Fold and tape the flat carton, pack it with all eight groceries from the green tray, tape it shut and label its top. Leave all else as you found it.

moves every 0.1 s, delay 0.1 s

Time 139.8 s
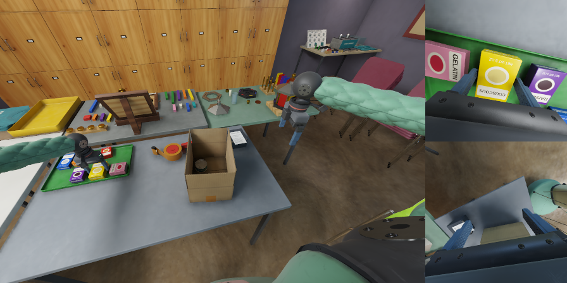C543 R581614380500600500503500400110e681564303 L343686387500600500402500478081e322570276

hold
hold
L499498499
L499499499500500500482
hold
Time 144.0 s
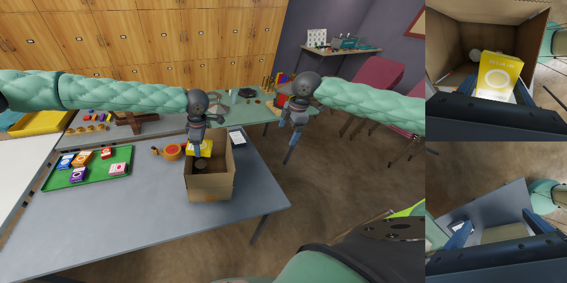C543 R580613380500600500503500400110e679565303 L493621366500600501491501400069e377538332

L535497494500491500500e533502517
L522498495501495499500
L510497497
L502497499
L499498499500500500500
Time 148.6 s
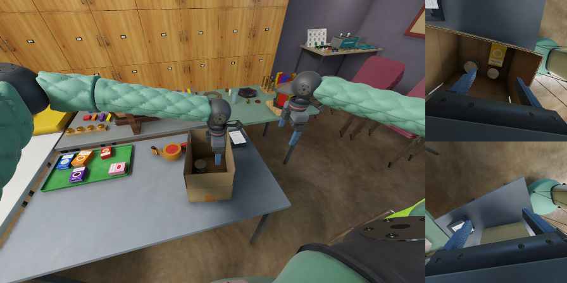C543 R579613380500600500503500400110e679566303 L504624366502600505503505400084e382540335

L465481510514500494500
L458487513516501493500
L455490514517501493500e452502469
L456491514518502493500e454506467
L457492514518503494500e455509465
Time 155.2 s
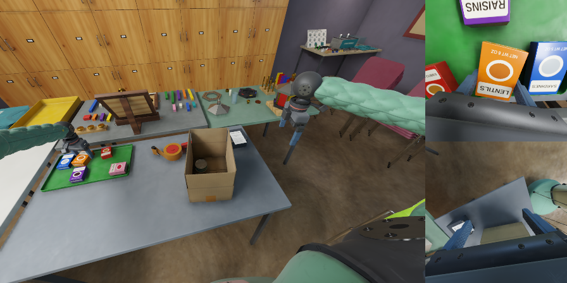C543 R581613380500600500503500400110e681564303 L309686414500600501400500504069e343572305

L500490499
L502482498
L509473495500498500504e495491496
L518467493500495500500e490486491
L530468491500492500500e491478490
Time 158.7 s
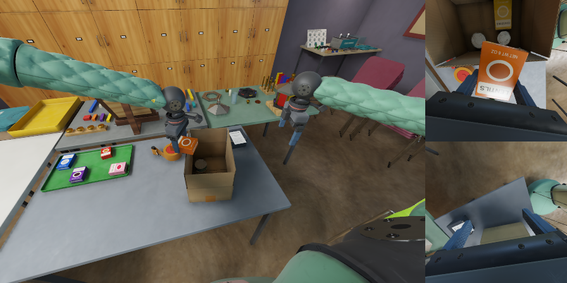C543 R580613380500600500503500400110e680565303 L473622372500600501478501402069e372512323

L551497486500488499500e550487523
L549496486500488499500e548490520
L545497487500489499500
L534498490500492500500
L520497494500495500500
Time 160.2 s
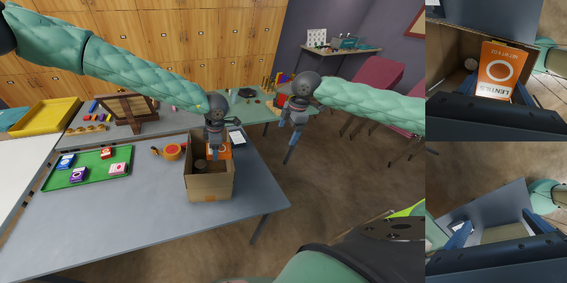C543 R579613380500600500503500400110e679566304 L503627365500600501503501400069e397511335

L500552498e534513515
L500551499e548495512
L500551499e556495512
L500551499e555503512
L499547499e550511511
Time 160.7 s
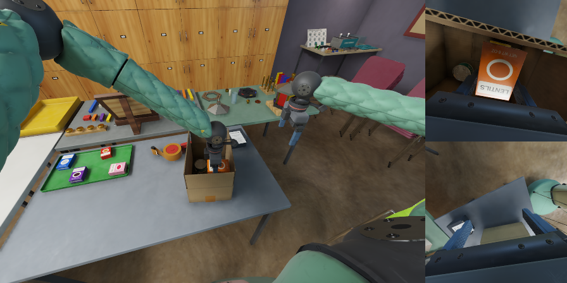C543 R579613380500600500503500400110e679565303 L503657365500600501503501400069e421511340

L498542499e543517510
L498531499e531518508
L499521499e521516506
L499510498e511513504
L500504498e505510503
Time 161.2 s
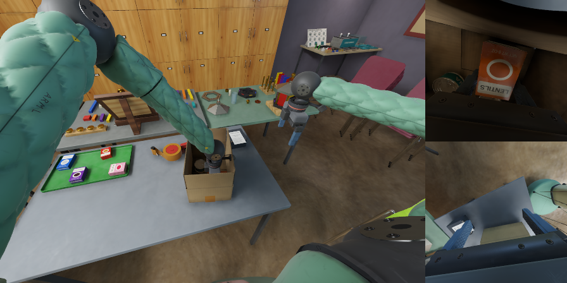C543 R579613380500600500503500400110e679566303 L503676365500600501503501400069e437514342

L499501499e501510503
L499500499
hold
hold
L500500499500500501511
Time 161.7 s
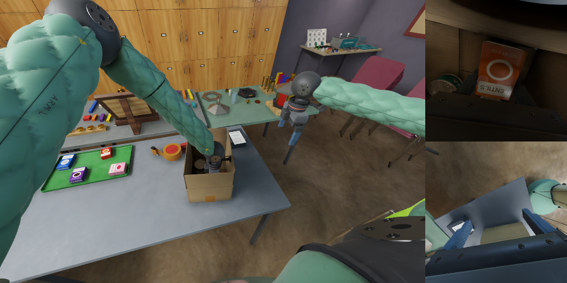C543 R579613380500600500503500400110e679566304 L503677365501600501503501400069e437515343

hold
hold
hold
L499494498
L499486498e491501500
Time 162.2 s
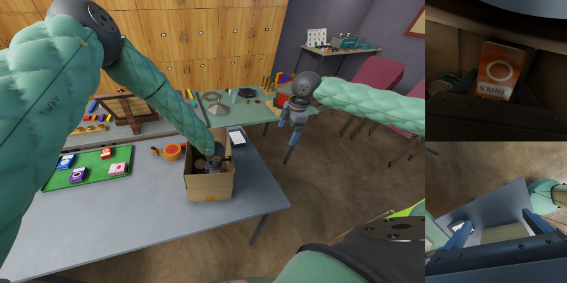C543 R579613380500600500503500400110e679566304 L503677365500600500503500400080e437515343

L499474499e479497498
L499461499e475489495
L499452498
L500446498
L500444498
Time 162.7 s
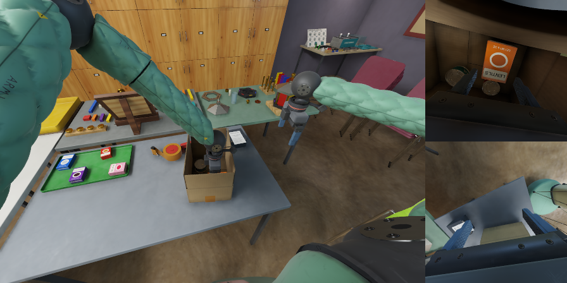C543 R579613380500600500503500400110e679566303 L503656365500600501503501400080e427502337

L500443498
L498445498
L496446499
L488454500500502500500
L477465503500504501500
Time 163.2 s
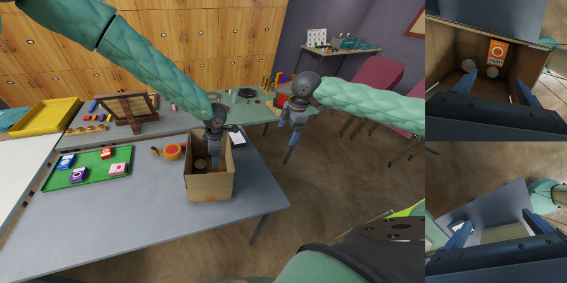C543 R579613380500600500503500400110e679566304 L501628365500600501502501400080e415485328

L464478505499506502500
L453489506499508502500
L446496507498510502500
L444498508498510502500
L445499508498509501500
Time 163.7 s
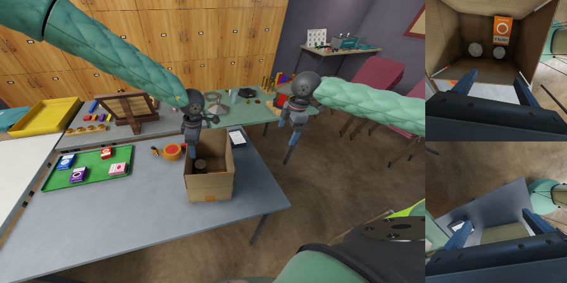C543 R579613380500600500503500400110e679566304 L476622369497600499487498401080e394485320

L445501507498509501500e457519491
L445505507498510501500e445536491
L447508507498510501500e438552491
L445511508498509500500e444550489
L446512508498509500500e452547487
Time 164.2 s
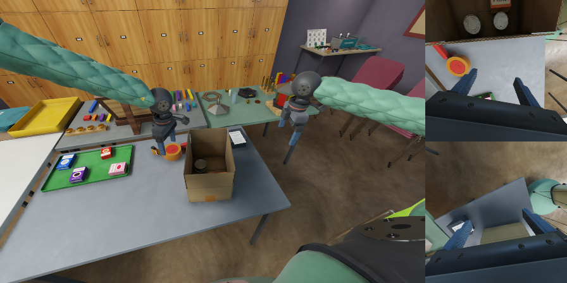C543 R580613380500600500503500400110e680565304 L448626374496600495469494405080e364502312

L447512508498510500500e461539486
L447514507499510499500e470528485
L448512507499509499500e470531484
L447512508499509499500e468537482
L446514507499509499500e474532484
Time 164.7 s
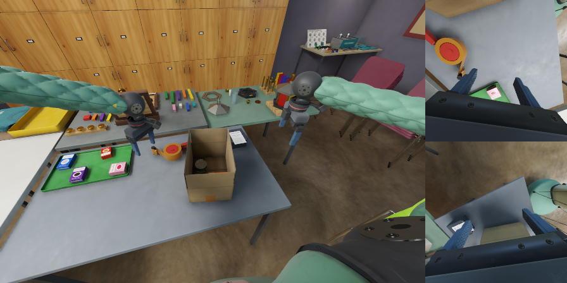C543 R580613380500600500503500400110e680564303 L420633379497600493453492412080e343520301

L445514508499510499500
L446512508499510498500
L449512507500509498500
L448512508501509499500
L448513508500510499500e491515492
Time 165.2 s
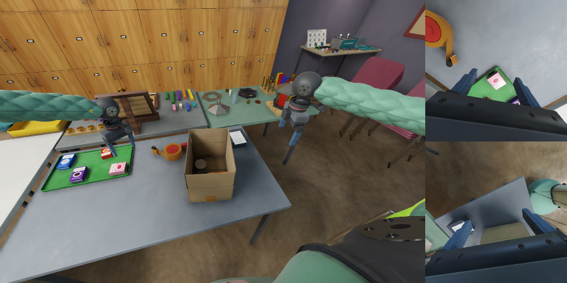C543 R580613380500600500503500400110e681564303 L392641384498600492438493422080e333530291

L446513508500510498500
L446512508501509498500
L447513508501509499500
L446513508501510499500
L448512508502510499500e497516499
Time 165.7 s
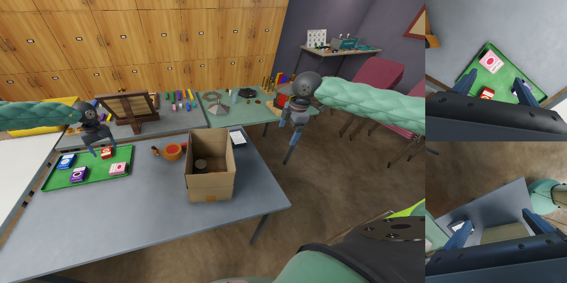C543 R580613380500600500503500400110e681564303 L363648390500600492424495435080e327538285

L448512508502509499500
L448512508502509499500
L448513508502509500500
L448512508502509500500
L447513508502510500500
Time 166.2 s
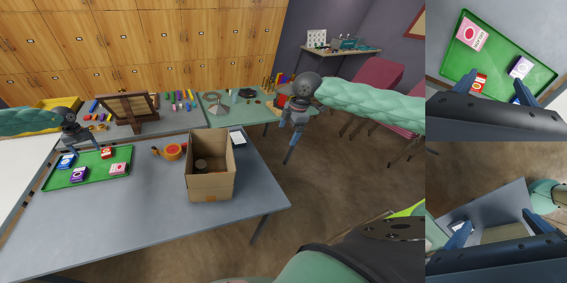C543 R581613380500600500503500400110e681564303 L335656395501600495414498449080e325546283

L446513508502510500500e506523513
Re496516506 L446513509502510500500e509522516
L448512509502509500500
L447513508502509501500
L450511508503509501500
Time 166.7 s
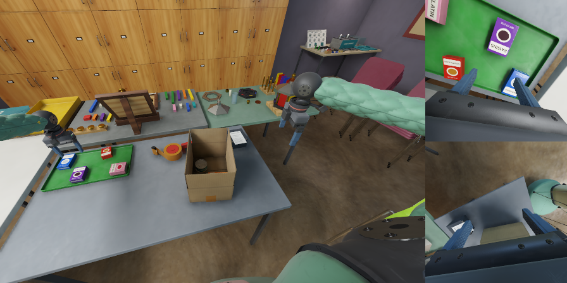C543 R581613380500600500503500400110e681564303 L306663401501600498406500466080e327557287

L451512507503509501500
L460510506502508501500
L473506504501505501500
L485502502501503500500
L495499500
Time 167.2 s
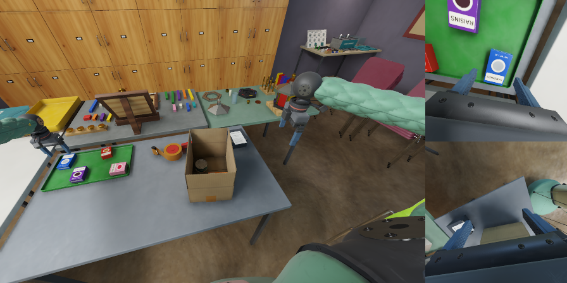C543 R581613380500600500503500400110e681564303 L287669404501600500403501477080e333568293

hold
hold
hold
L500510499500501501494
L500522500
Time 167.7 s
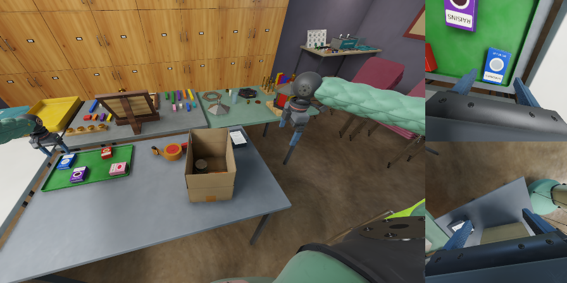C543 R581613380500600500503500400110e681564303 L287670404500600501402500478080e333569294

L501533500500502501500
L501534499500502501500
L501528498
L500515498
L501506498
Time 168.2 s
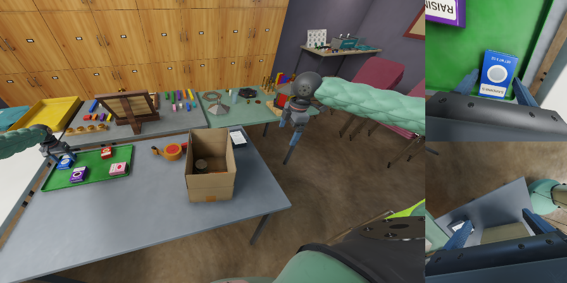C543 R581613380500600500503500400110e681564302 L287685405499600500402499480074e339580299

hold
hold
hold
hold
hold
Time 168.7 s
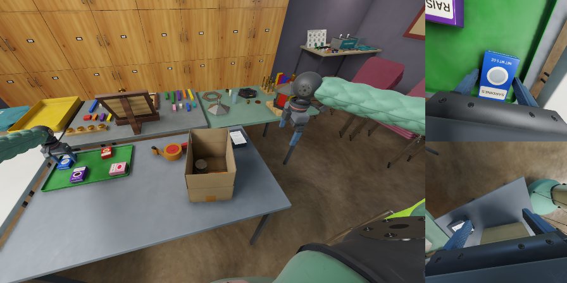C543 R581613380500600500503500400110e681564303 L287686405499600500402499480074e340581299

L501498497500500500478
hold
hold
L500498498
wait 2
L500494498
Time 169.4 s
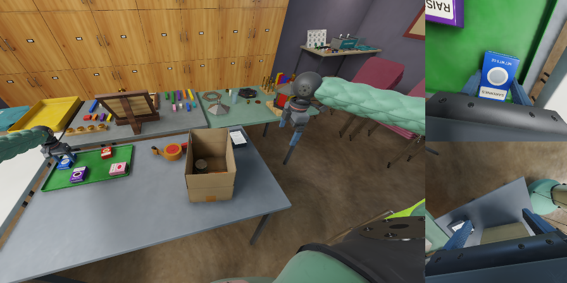C543 R581613380500600500503500400110e681564303 L287686405499600500402499480059e340580299

L501486498500500500504
L506477498502500499500
L514469497505500496500
L525468495509500494500e478476476
L538472495512501491500e476479469
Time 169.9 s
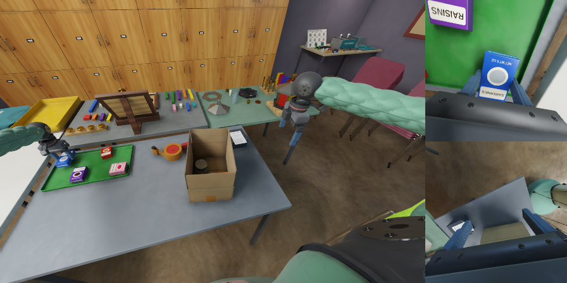C543 R581613380500600500503500400110e681564302 L291677404502600505402503480059e330569289

L547477495515501489500
L550481495516500488500
L550481496516499487500
L551483495515498486500
L551483494515497486500
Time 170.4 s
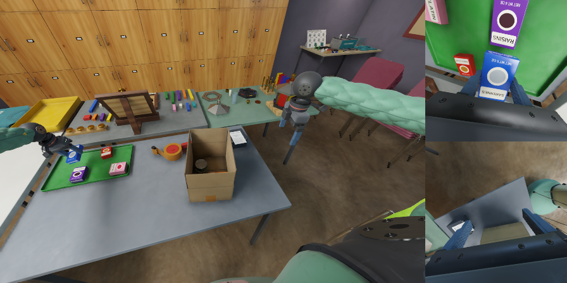C543 R581613380500600500503500400110e681565303 L317666402521593531405527484059e317564267

L551481494515497486500e490508473
L552481494515496485500e492510475
L551481494513495485500e495513480
L551481494512494484500e496514481
L550481494512494484500
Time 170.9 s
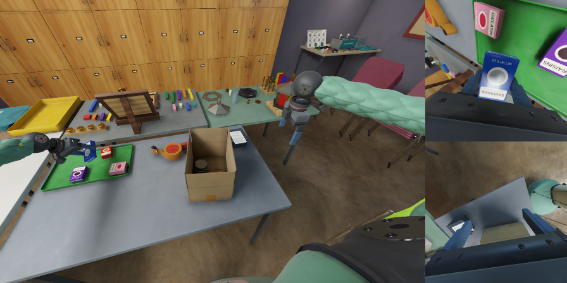C543 R581614381500600500503500400110e681565303 L344657400540574555417554487059e312568251

L550482493511493484500
L549479493509492484500
L550481493508491483500
L548481493507490483500
L549482492505490483500
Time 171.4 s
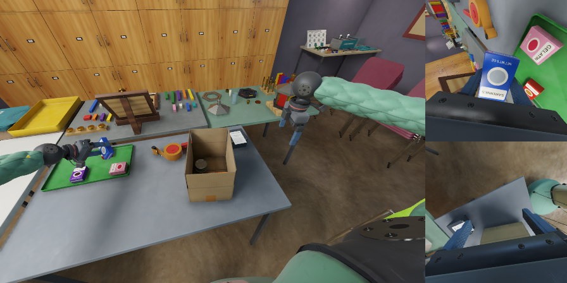C543 R581613381500600500503500400110e681565304 L370647396548550572439578487059e310573243

L547481493503490484500
L547482493501490484500
L548481493499489484500
L547482492497489485500
L547483491495489486500
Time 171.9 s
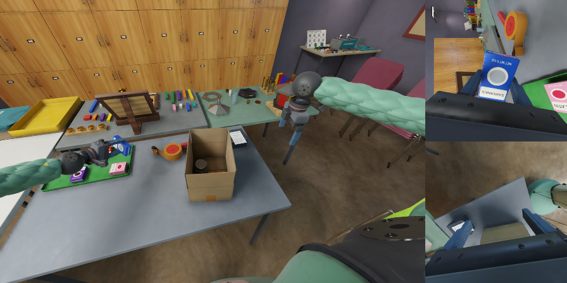C543 R581613381500600500503500400110e681565304 L396638393545534583469593479059e311564251

L545485491492489487500
L545485491491489487500
L546485491489489489500
L546486490487490490500
L546486490486491491500
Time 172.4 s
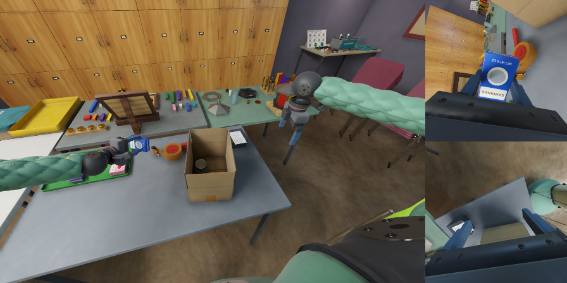C543 R581613381500600500503500400110e681565304 L420630388535539585497591460059e317549269

L546487489484491493500e528462549
L546488489483492495500e533454551
L545487489482493496500e538452549
L547487488481494498500e544449548
L545487488482496500500e550446545
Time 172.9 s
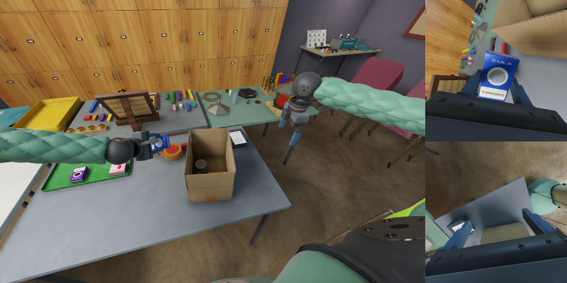C543 R580614381500600500503500400110e680565304 L445625382527561574514574434059e335526293

L545487487481497501500e556444542
L546487487481497502500e562441539
L546490487481498503500e560455535
L547492487481499504500e557470533
L545495486481500505500e557477531
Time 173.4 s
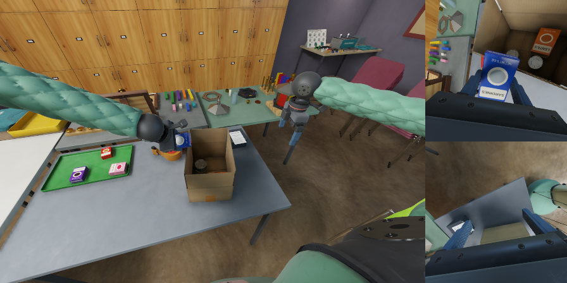C543 R580613380500600500503500400110e680566304 L470619376520584550515548413059e364500312

L545499486481501506500
L545502486482502507500
L546504485482503508500
L543505486483503508500
L541505486484503508500e548519529
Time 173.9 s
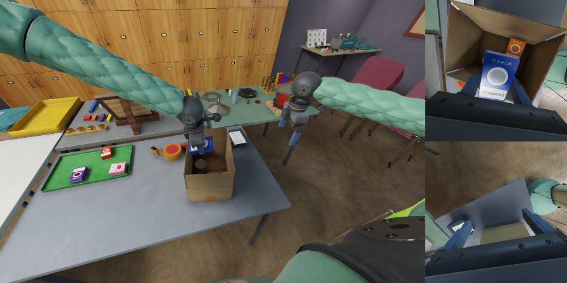C543 R579614380500600500503500400110e679566304 L494621369509598518508518402059e392496326

L533504489487503507500e541518524
L522502492492503505500e528516517
L512500494495501502500e517513511
Le508508506
L499498498500500500500
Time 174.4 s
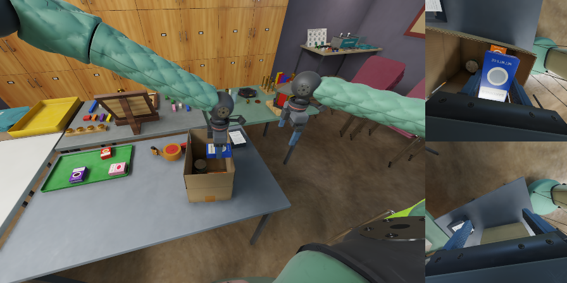C543 R579613380500600500503500400110e679566303 L507623365499600500503500400059e405500332

hold
hold
L500507499
L500517499
L499531499
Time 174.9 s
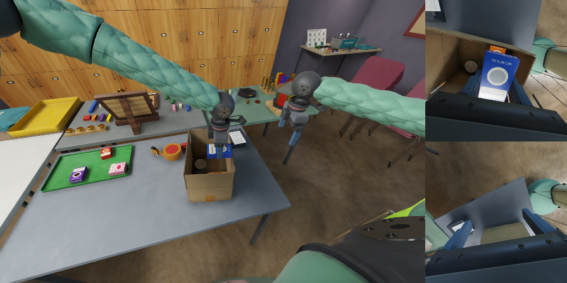C543 R579613380500600500503500400110e679566304 L507625365499600500503500400059e406502334

L499540499e512530515
L499547498e515533516
L499546499e515533515
L499547499e515537515
L499545499e513536513
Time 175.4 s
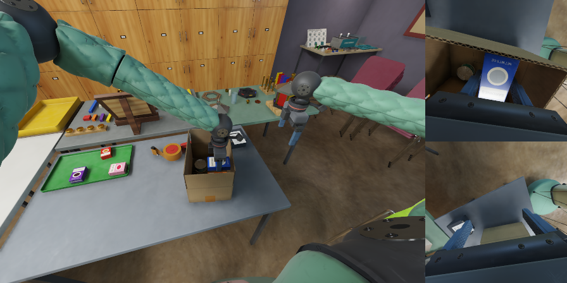C543 R579613380500600500503500400110e679566303 L507649365499600500503500400059e412517340

L499541498e511533511
L499534498e510530509
L499524499e508524507
L499515499e506518505
L499508499e504512503
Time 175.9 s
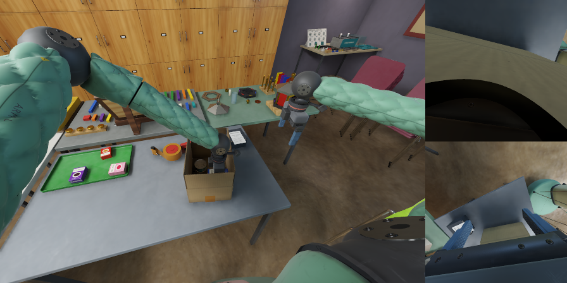C543 R579613380500600500503500400110e679566303 L507668365499600500503500400059e416528344

L499504498
hold
hold
hold
L499498499
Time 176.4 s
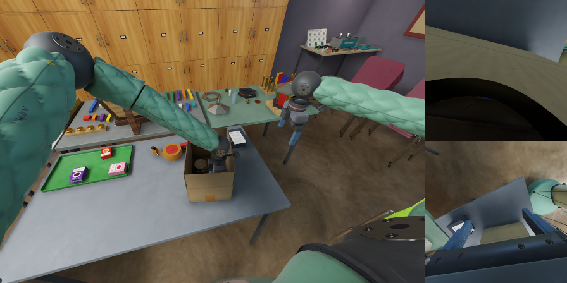C543 R579613380500600500503500400110e679566304 L507669365499600500503500400059e416529344

hold
hold
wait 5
L499498498500500500515
hold
hold
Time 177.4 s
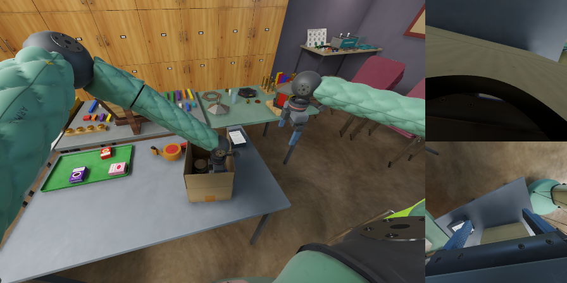C543 R579613380500600500503500400110e679566304 L507669365499600500503500400064e416528344

L500499499
L500498499
L500493499
L500484499
L499469498e496486496
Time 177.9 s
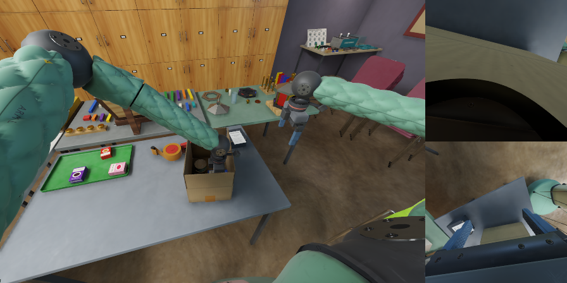C543 R579613380500600500503500400110e679566303 L507666365499600500503500400074e415527343

L499455498e493476493
L500447498e491473491
L500445498e490474490
L500443499e490475489
L497446499e488476488
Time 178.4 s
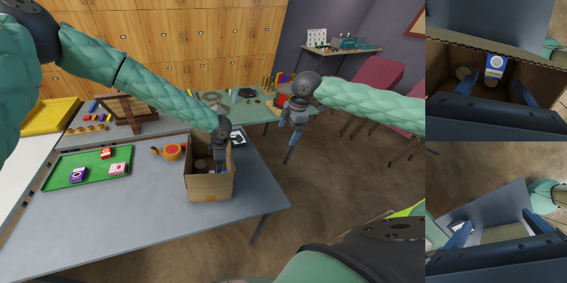C543 R579613380500600500503500400110e679566304 L507639365499600500503500400074e409509337

L489454500500502500500e484482488
L479464501500505500500e477488488
L465478501500507500500e469497488
L454489503500509500500e462503487
L447496503499511500500e458507486
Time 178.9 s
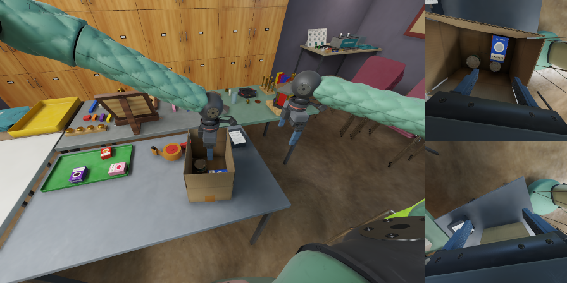C543 R579613380500600500503500400110e679566304 L493623366499600501493501400074e392501329

L444498503500511500500e457509484
L445499503500511500500e459510483
L445500503500511501500e460511482
L446503503500511501500e463512482
L446506503500511500500e464514481
